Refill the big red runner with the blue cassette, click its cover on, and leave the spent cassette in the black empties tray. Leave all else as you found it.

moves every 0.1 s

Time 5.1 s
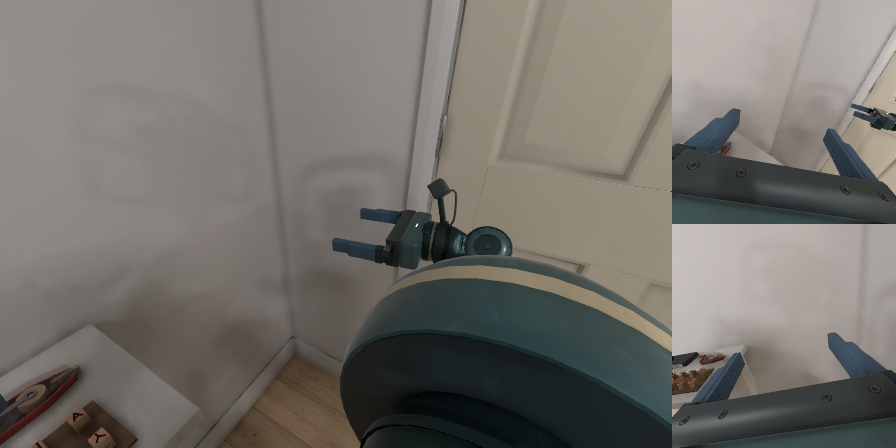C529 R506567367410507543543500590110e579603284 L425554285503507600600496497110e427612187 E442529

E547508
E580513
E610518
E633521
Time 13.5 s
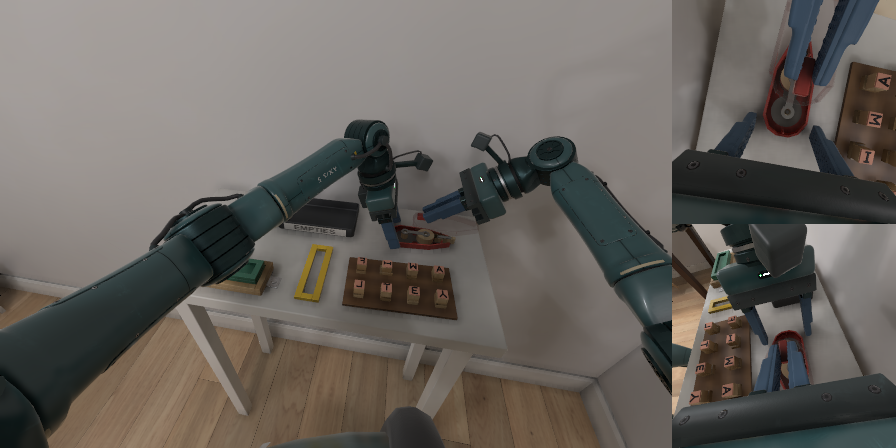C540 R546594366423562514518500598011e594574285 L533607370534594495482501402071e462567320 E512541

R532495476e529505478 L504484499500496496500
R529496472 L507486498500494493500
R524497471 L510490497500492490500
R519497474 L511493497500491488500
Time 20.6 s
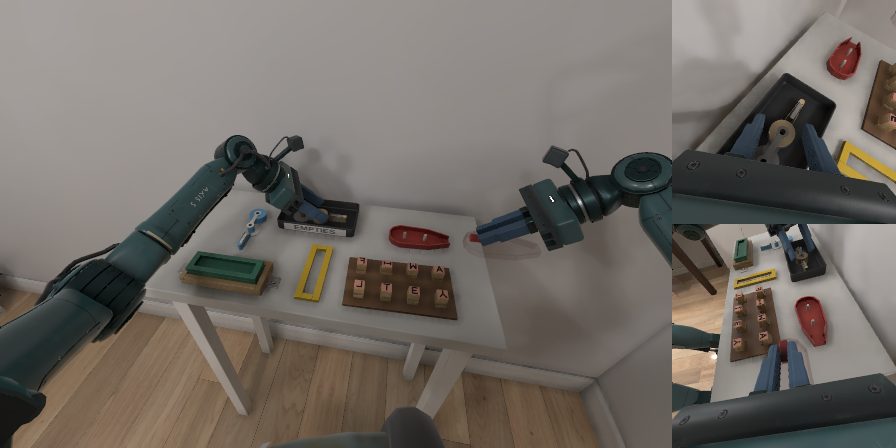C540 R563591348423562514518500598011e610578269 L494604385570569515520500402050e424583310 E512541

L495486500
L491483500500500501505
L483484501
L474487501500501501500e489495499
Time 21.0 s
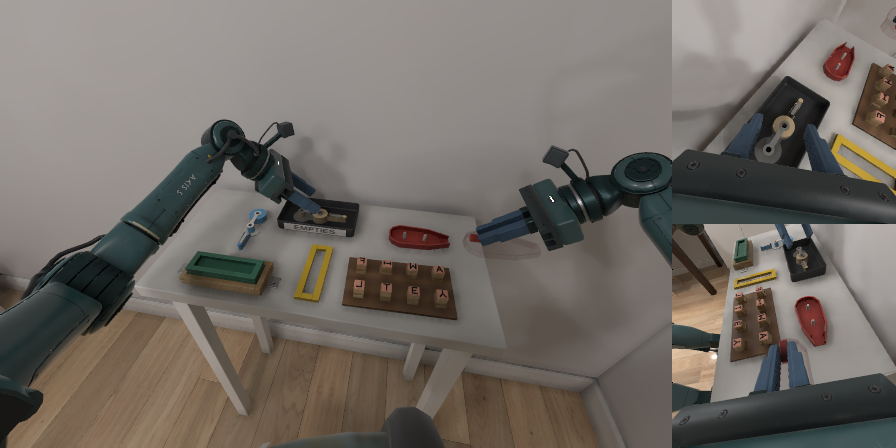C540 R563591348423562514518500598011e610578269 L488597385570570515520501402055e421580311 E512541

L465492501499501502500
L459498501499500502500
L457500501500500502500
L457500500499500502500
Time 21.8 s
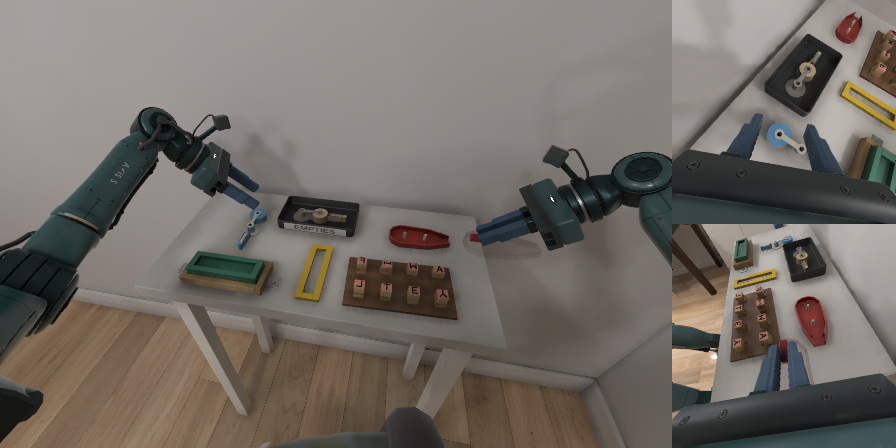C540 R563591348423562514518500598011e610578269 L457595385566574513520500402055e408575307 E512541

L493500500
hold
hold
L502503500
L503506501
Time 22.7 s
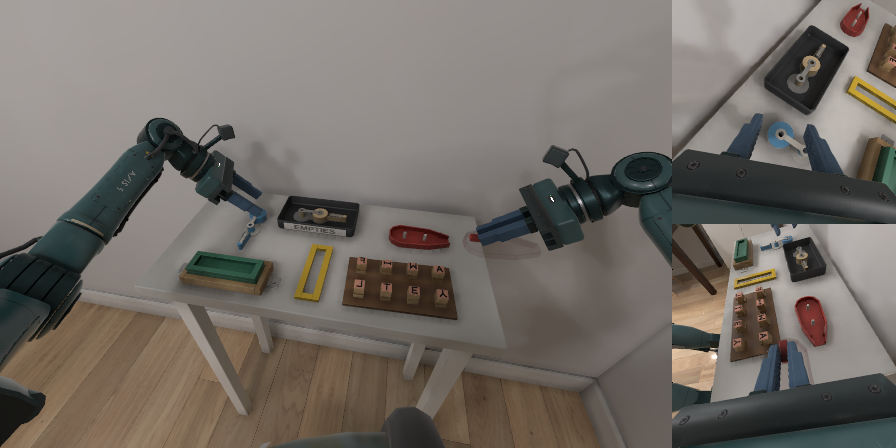C540 R563591348423562514518500598011e610578269 L459601386566574513520500402055e409577306 E512541

L503512500
L501509500500500501460
L500506500500500501460
L500504500500500500460
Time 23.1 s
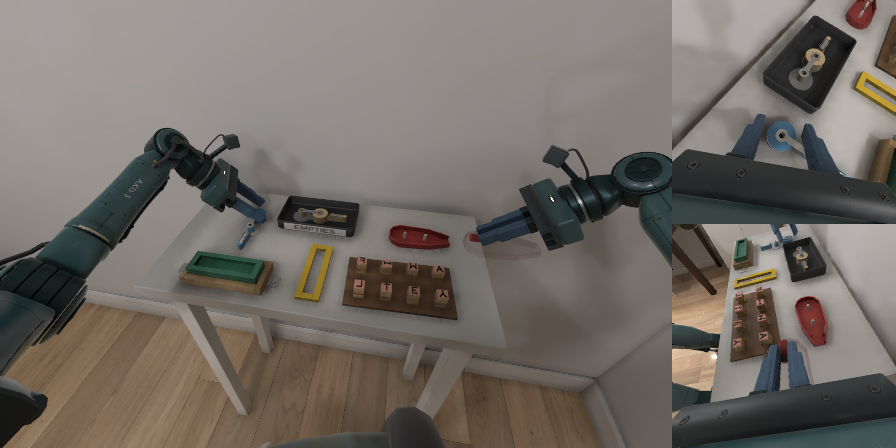C540 R563591348423562514518500598011e610578269 L460605386565575513520500402044e409578306 E512541

L500502500500500500460
L500501500500500500465
hold
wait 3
L500496500
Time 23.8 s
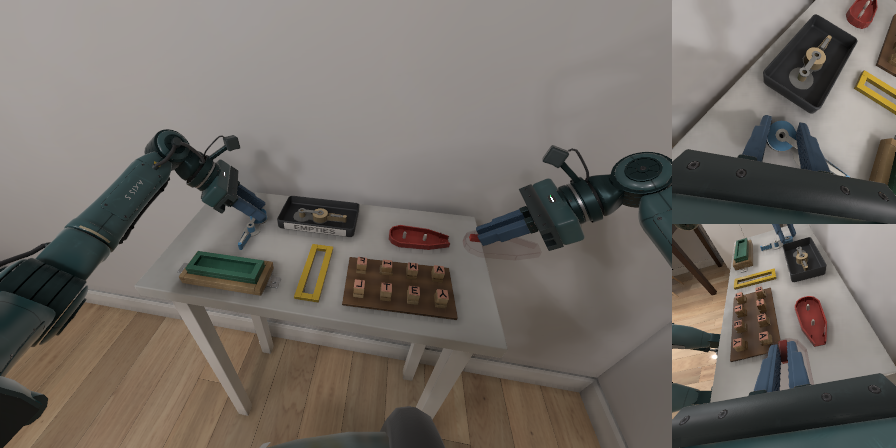C540 R563591348423562514518500598011e610578269 L460606386565575513520500402034e409578306 E512541

L500491500
L501482500e501497502
L502476500500499500500
L507476499500496500500
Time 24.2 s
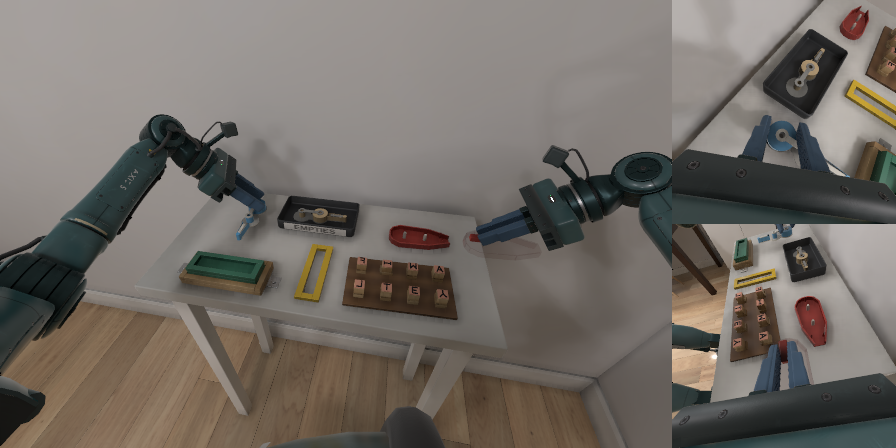C540 R563591348423562514518500598011e610578269 L461598386565575514521500402034e409577307 E512541

L512480498500492500500
L519487497500488500500
L524494496500485499500
L528498495500484499500
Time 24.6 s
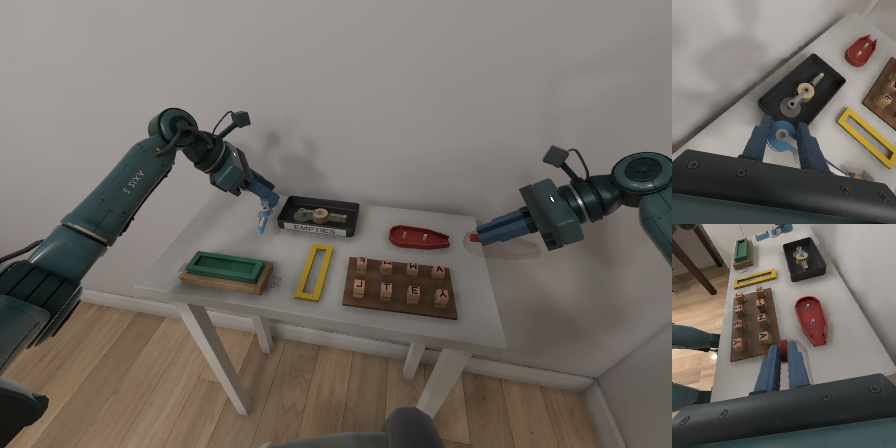C540 R563591348423562514518500598011e610578269 L470593384561575527540500408034e408578305 E512541

L528500495500483500500
L529500495500482500500
L529500495500482500500e512511499
L528500495500482500500e516511501
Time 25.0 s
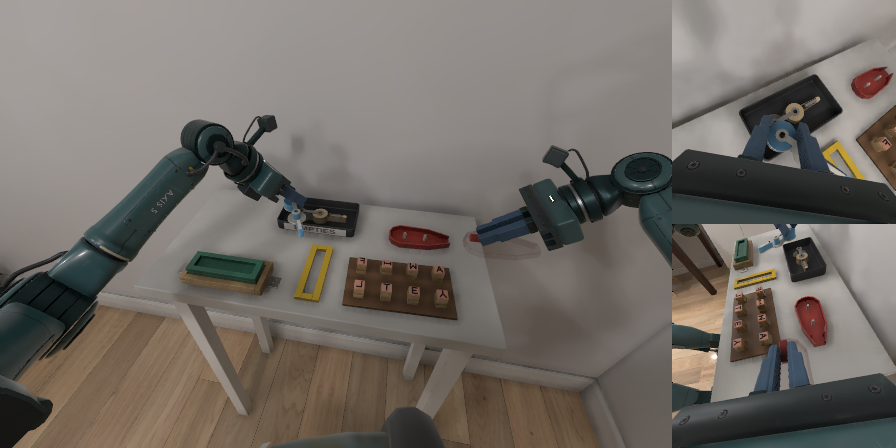C540 R563591348423562514518500598011e610578269 L482593382552575542563500422034e411583304 E512541

R500500500 L527501494500482500500
L528500494500482500500
L528500494500482500500
L527500494500482500500
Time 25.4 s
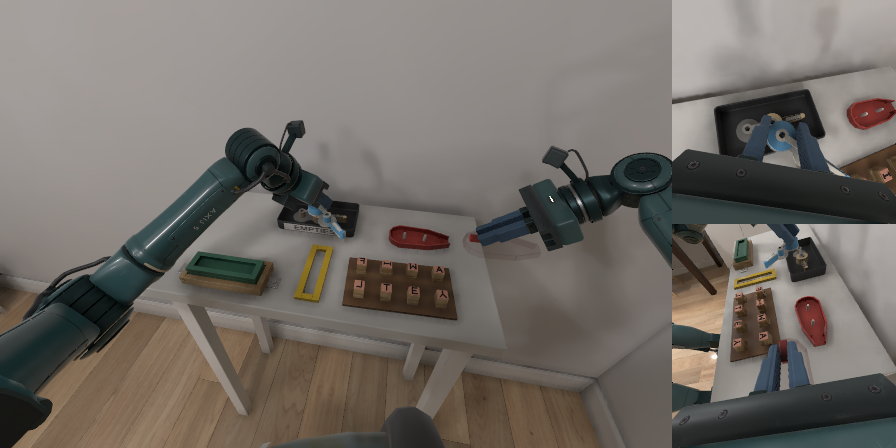C540 R563591348423562514518500598011e610578269 L493593380540575553580500440034e420586306 E512541

L527500494500482500500
L527500494500482500500
L527500494500482500500e528495511
L527500493500482500500e524486515
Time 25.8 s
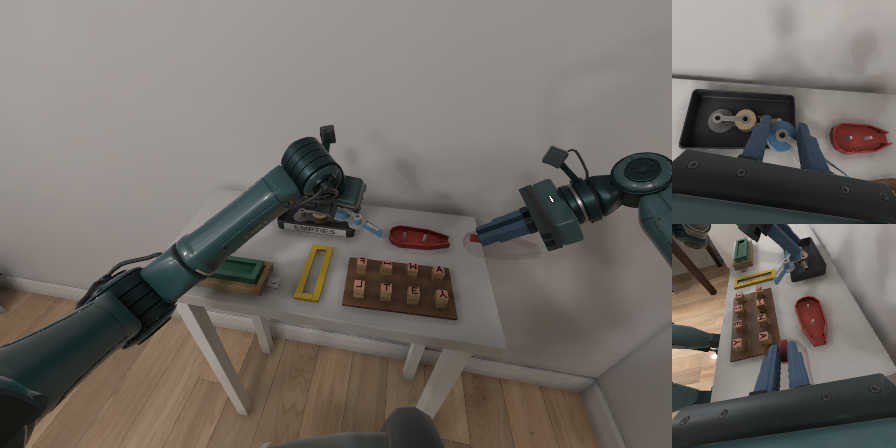C540 R563591348423562514518500598011e610578269 L506593377522575563595500467034e433587310 E512541

L527500493500482500500e526483516
L527501493500482500500e529482514
L526500493500483500500e532480513
L526500492500483500500e535478511
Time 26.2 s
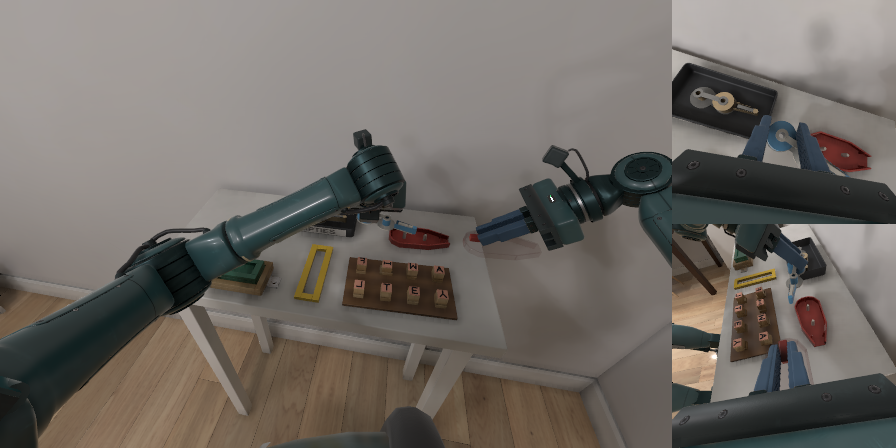C540 R563591348423562514518500598011e610578269 L518593373504574567600500494034e446579316 E512541

L527501492500482500500e537478508
L527502492500484500500e537477506
L525504492500486500500e535479503
L522507493500490500500e529483500
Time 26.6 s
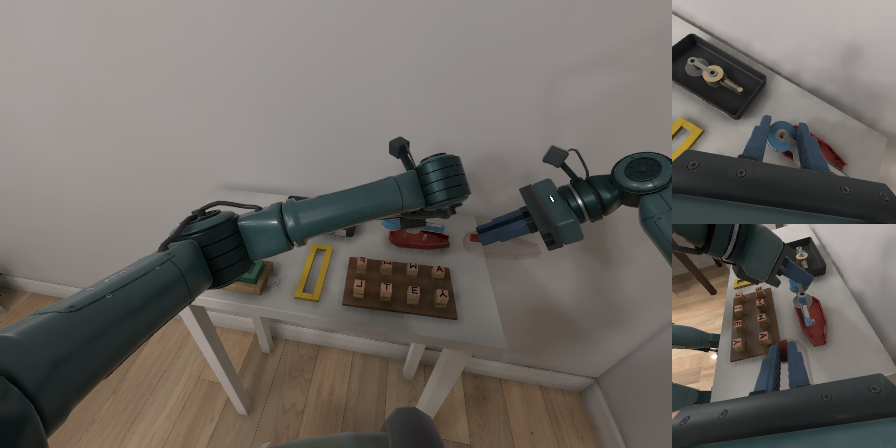C540 R563591348423562514518500598011e610578269 L530595370488574566598501517034e462569319 E512541

L519509495500494500500e522488498
L513509497e514493498
L508507497e507497499
L503503498500500499500e502497501
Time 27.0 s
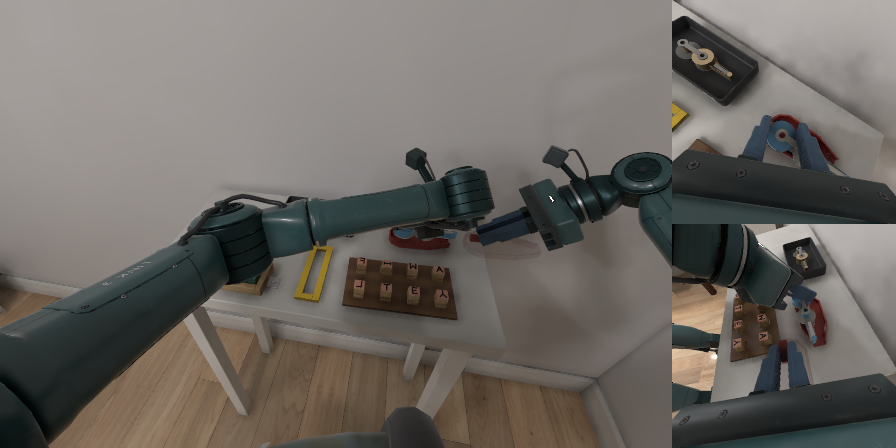C540 R563591348423562514518500598011e610578269 L535598368485574566598501521034e469565318 E512541

L501501500e500498501
hold
hold
L501500501
L501501503499500500500
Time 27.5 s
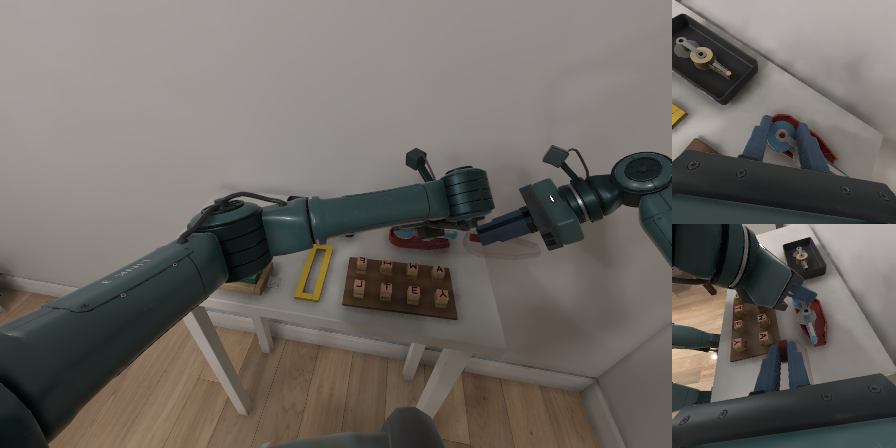C540 R563591348423562514518500598011e610578269 L535598369486574565598500521034e469565318 E512541

L502502505e502493501
L503503506e503490502
L503504505499500499500e502494501
L502505504e502496501
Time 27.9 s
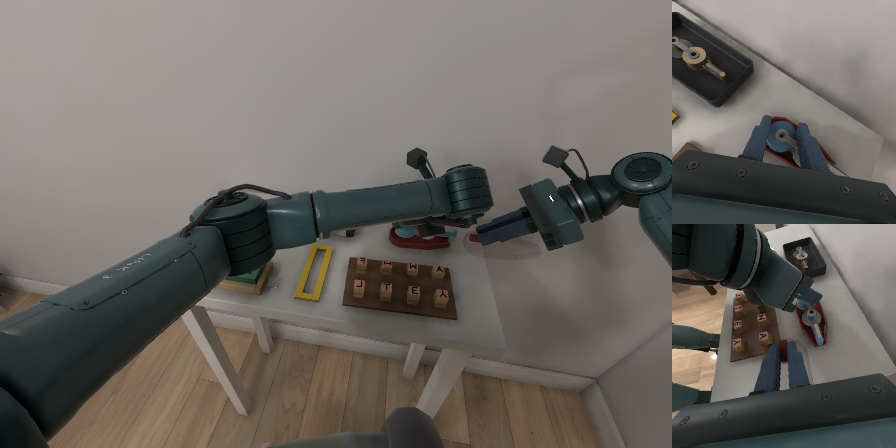C540 R563591348423562514518500598011e610578269 L536600371486575564598500521034e471562319 E512541

L501506502e501496501
L501506501e500498500
L500506500e500497501
L500507500e500497501
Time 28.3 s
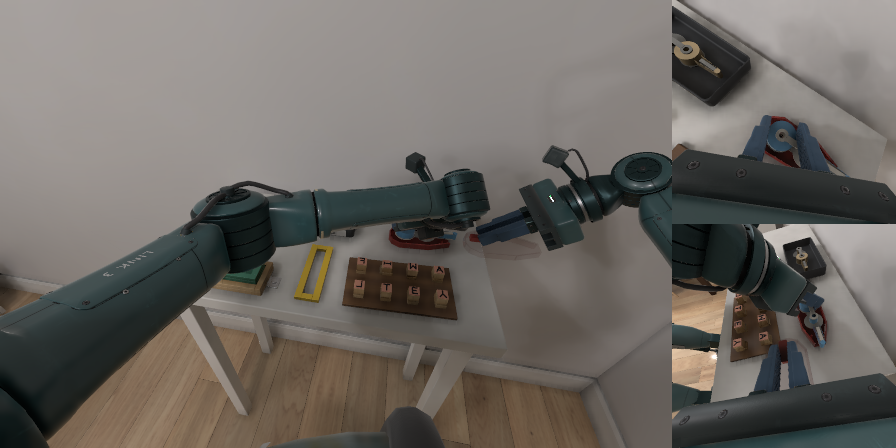C540 R563591348423562514518500598011e610578269 L537603372486575564598500521034e471560319 E512541

L500506500e500497501
L500506500e500496501
L500504500e500499500
L500502500
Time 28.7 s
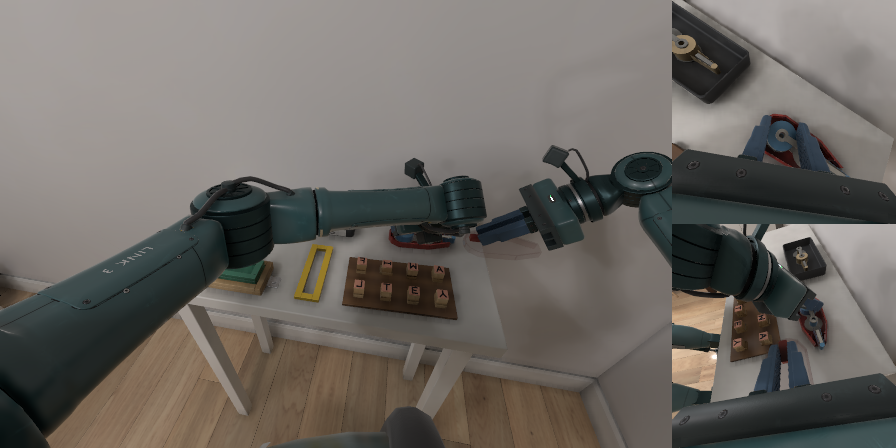C540 R563591348423562514518500598011e610578269 L537605372486575564598500521034e471559319 E512541

hold
hold
L500501500500500500516
hold
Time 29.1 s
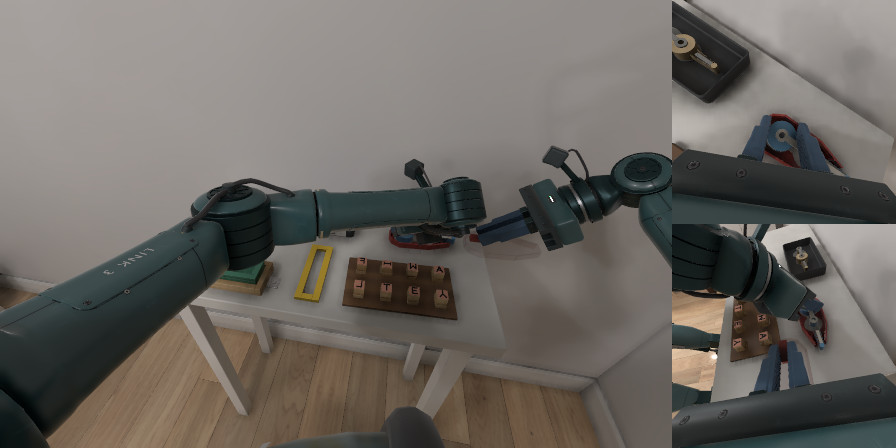C540 R563591348423562514518500598011e610578269 L537605372486575564598500521038e471560319 E512541

hold
hold
hold
L500498500
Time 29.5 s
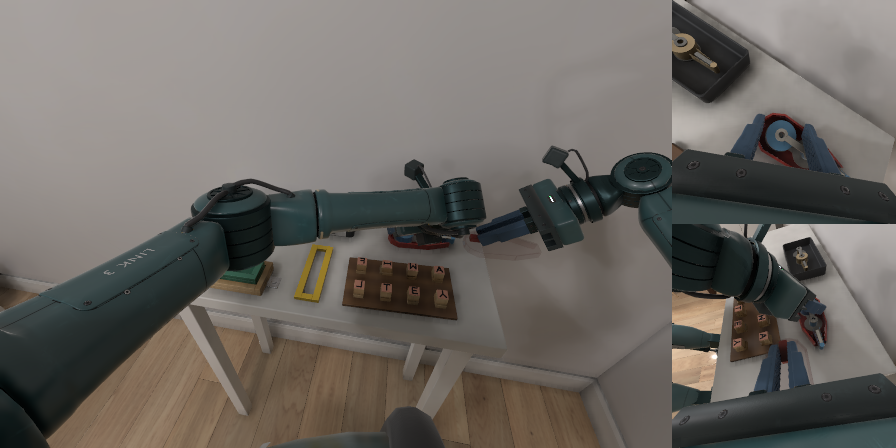C540 R563591348423562514518500598011e610578269 L537606372486575564598500521050e471560319 E512541

R499500501 L499495500
R496501503 L496490500500501500500
R492502507 L493486499500503500500
R485503514 L484483499500506500500
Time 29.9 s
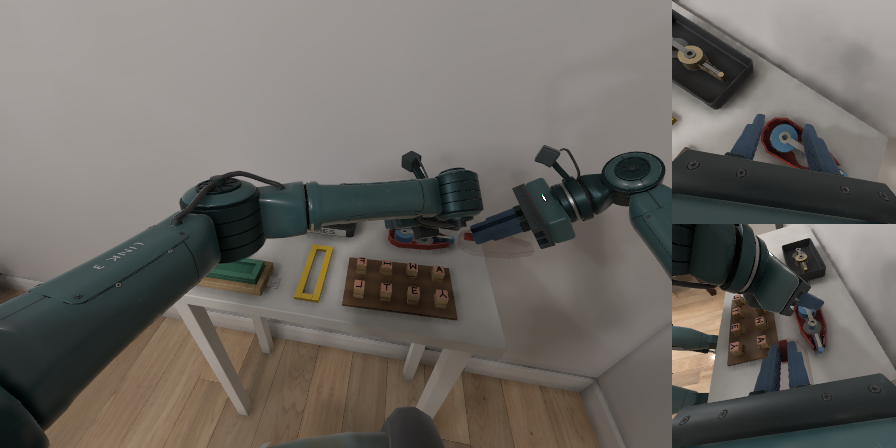C540 R561592351423562514518500598011e608578270 L534601371489575565598500518050e468558321 E512541

R478505520 L475482498500509500500
R472507524 L465483498499513500500
R469507526 L461485497499515500500
R471507525 L462487497500514500500
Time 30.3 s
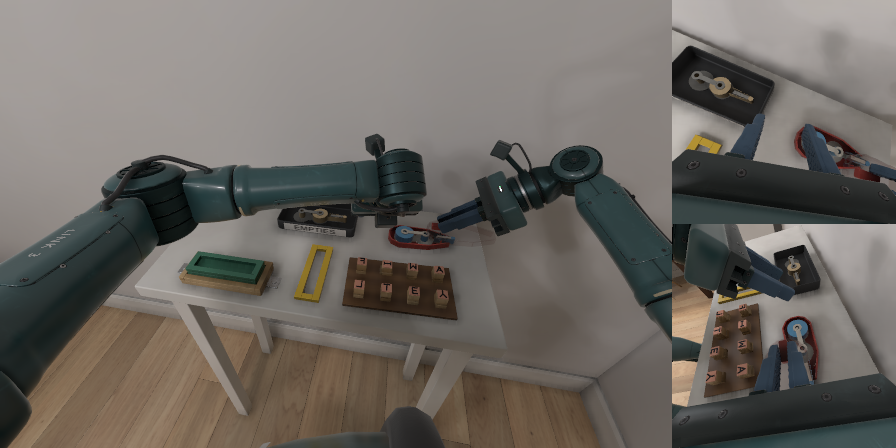C540 R548595361422562514517500598011e599577279 L519593370502575566600500498050e447555324 E512541

R476506522501500499500 L467490497500512500500
R483504516 L477493498500509500500
R489502510 L486496499500505500500
R495501504500500500500 L493498499499502501500
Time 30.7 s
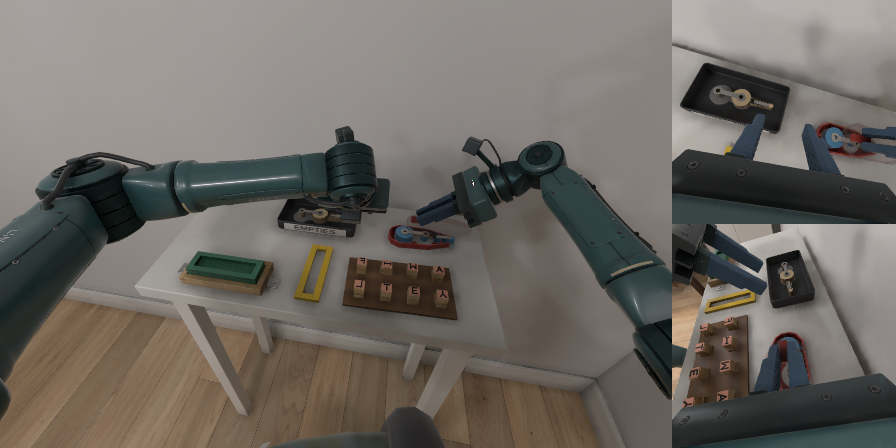C540 R541596368423562514517499598011e591574286 L510590369509575565599500487050e431554323 E512541

hold
L500500500500500500500
hold
R499501500
R495502501
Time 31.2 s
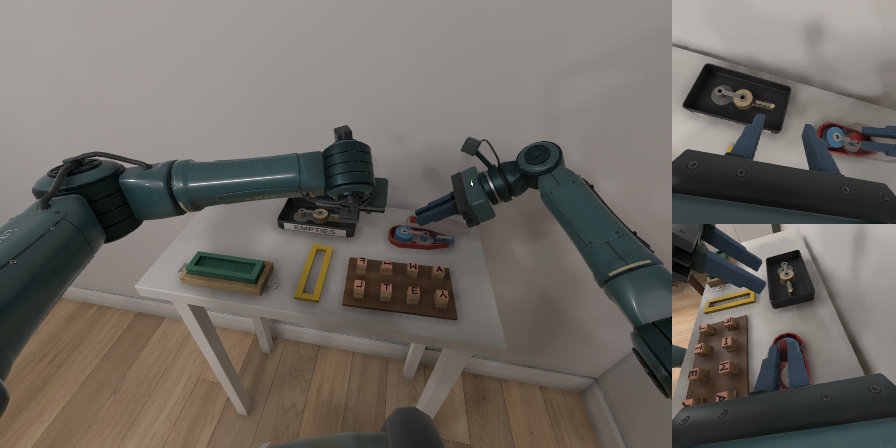C540 R541597368423562514517500598011e590574286 L510590369509575565599500486050e430554323 E512541

R490504502
R486506503
R484508504
R488509503
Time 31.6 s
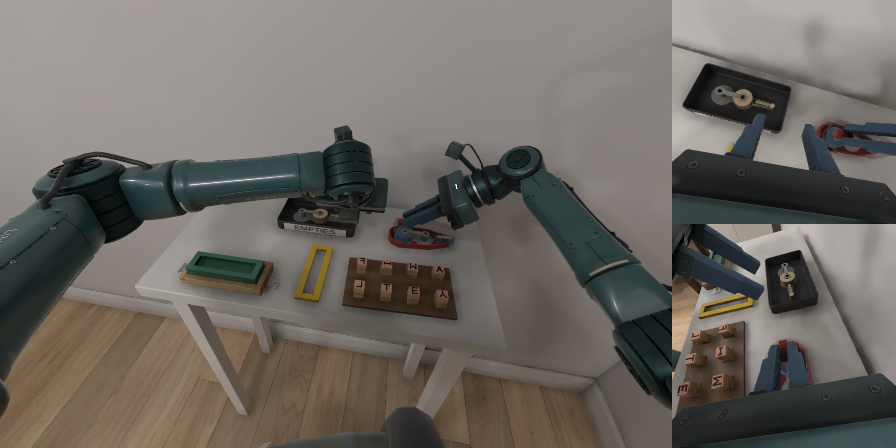C540 R535600369423562514517500599011e587575287 L510590369509575565599500486050e430554323 E512541

R493509501
R498507500500500501500
R500507500
R500508500
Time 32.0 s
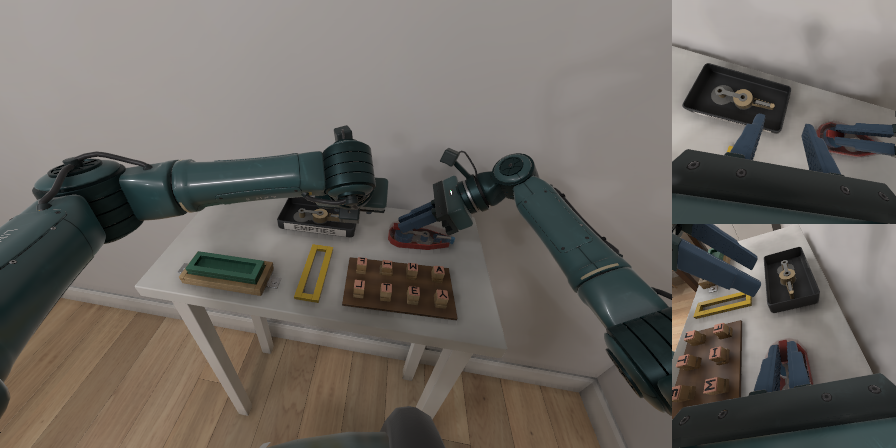C540 R534602369422561514517500599011e585576288 L510590369509575565599500486050e430554323 E512541

R500511500
R500515500
R500518500
R500518500
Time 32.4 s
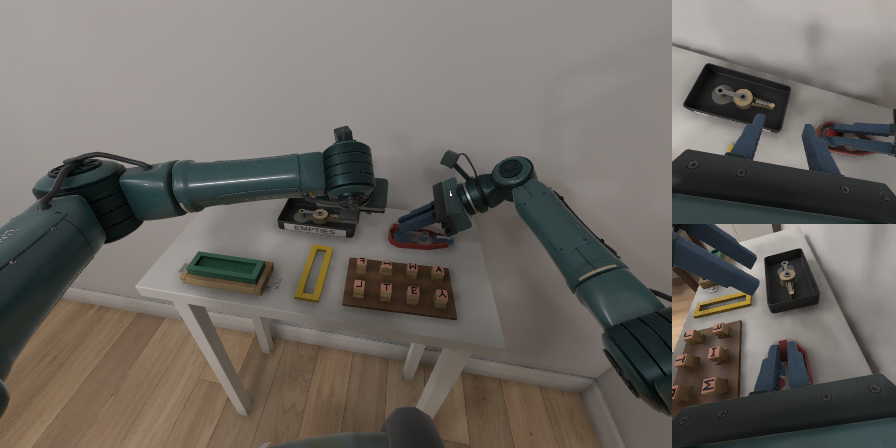C540 R534603370421560514517499599011e585577288 L510590370509575565599500486050e430554324 E512541

hold
R500515500
R500511500
R500506500
R500501499
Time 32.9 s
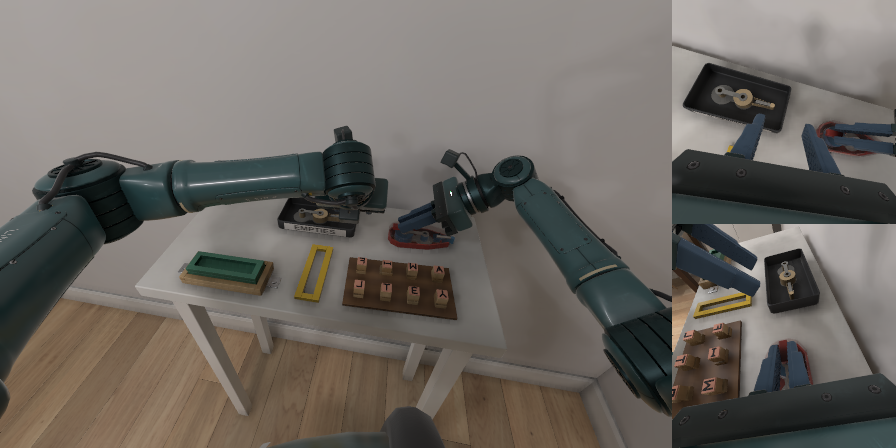C540 R534603370421560514517499599011e585577288 L510590369509575565599500486050e430554323 E512541

R500498499
R500496500
hold
R500498500
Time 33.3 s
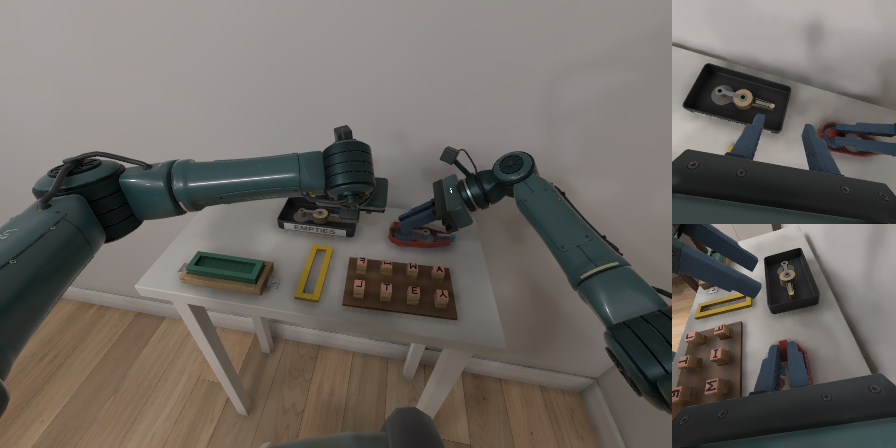C540 R534602369422562514517500599011e585576288 L510590369509575565599500486050e430554323 E512541

hold
hold
R500501500
R500503500
R500503500
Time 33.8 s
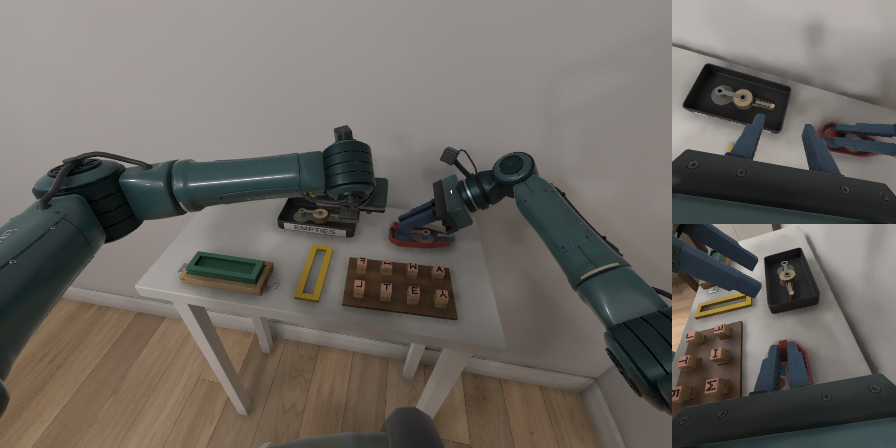C540 R534602369422562514517500599011e585576288 L510590369509575565599500486050e430554323 E512541

R500503500500500500516
hold
hold
hold
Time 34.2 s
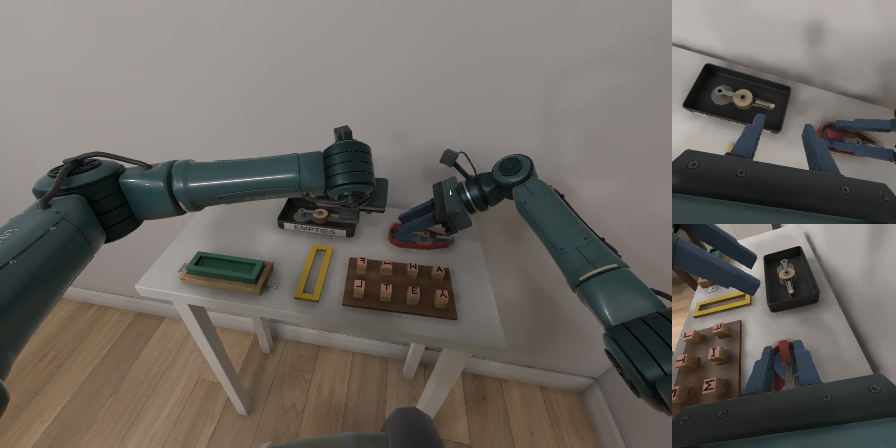C540 R534603369422561514517500599027e585577287 L510590369509575565599500486050e430554323 E512541

hold
R501499500
R502497500
R504492499
R508487498
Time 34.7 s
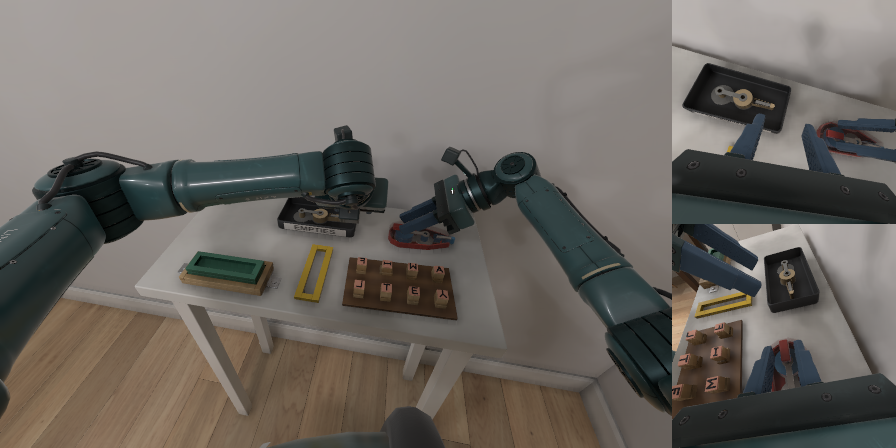C540 R535601369422562514517500599027e586576287 L510590369509575565599500486050e430554323 E512541

R516483497
R524481496e517490498
R532481495
R537482494
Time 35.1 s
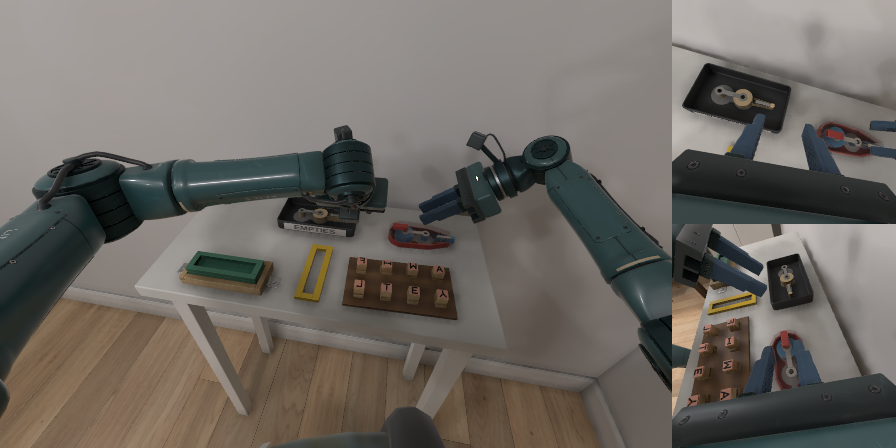C540 R545593367423562514517500598027e593573286 L510590369509576565599500486050e430554323 E512541

R539482494
R539483493
R536485494
R530487495
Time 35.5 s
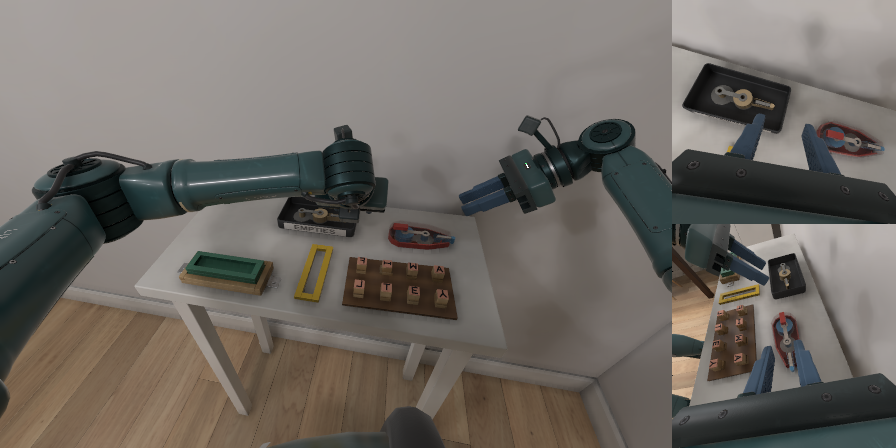C540 R562586364422562514517500598027e600568284 L510590369509575565599500486050e430553323 E512541

R521491496
R513494498
R506497499
hold
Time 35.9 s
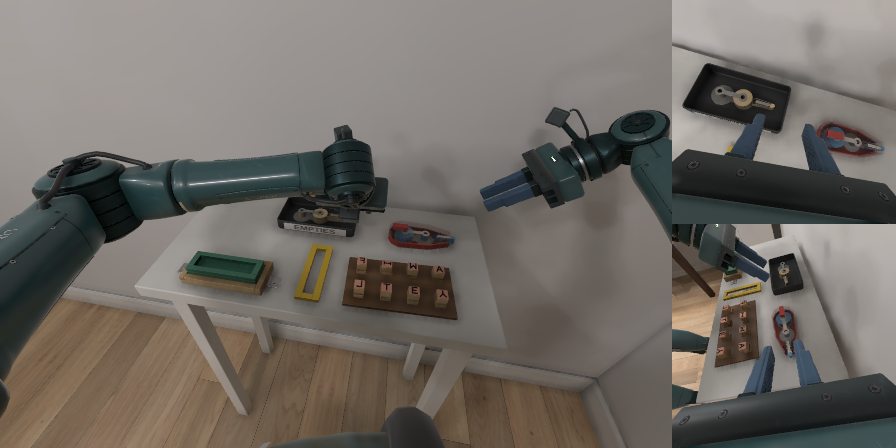C540 R568582363422562514517500599027e602566283 L510590369509575565599500486050e430553323 E512541

hold
hold
hold
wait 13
R500501500
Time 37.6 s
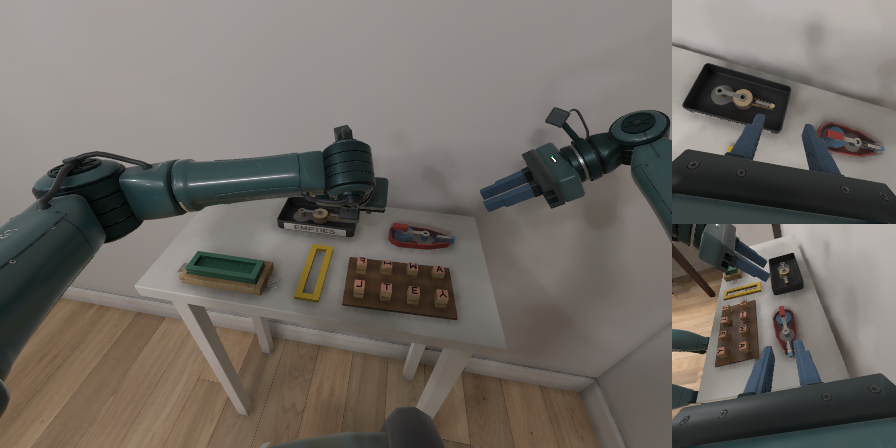C540 R568583363422562514517500599027e602566283 L510590369509575565599500486050e430553323 E512541

done
